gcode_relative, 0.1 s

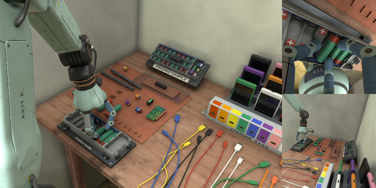R 302 -125 38, -18 -17 -97, -70 -67 25, 33, tips 0 -24 147, 21 12 146, -22 12 146. Camera -254 -161 608, 78 -12 -62, -13 -99 4

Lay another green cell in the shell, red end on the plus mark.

G91 G1 X10.7 Y-1.6 Z5.9 A0.9 B-0.6 C0.0 S35.1
M100 (middle) 0.9 -0.2 0.7
